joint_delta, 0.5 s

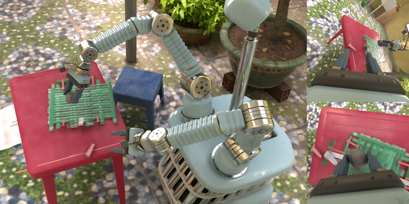R joints -1 19 -6 89 -9 44 157, 620 -290 629, 45 13 -88, 32 -95 2, 55. L joints 12 8 24 119 55 20 130, 535 57 674, 55 -66 -51, -33 -74 59, 52. Torso joints 166. Camera 800 1007 1832, -29 -66 -69, -93 38 3

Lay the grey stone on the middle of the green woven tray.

R537476442616492378539490 L349686447362441473688500
